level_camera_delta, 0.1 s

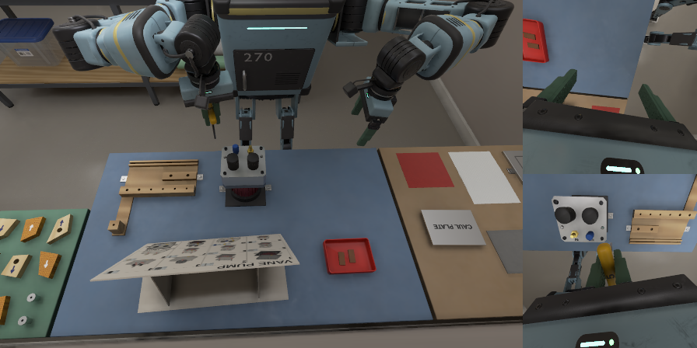R -116 500 469, -1 100 -1, -96 -2 -28, 15. L 283 547 495, -8 100 0, 5 0 100, 104. Base. Camera 1643, 2 85 52, 100 -2 0

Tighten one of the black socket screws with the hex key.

R519501511501474500485 L500500500 B500500500
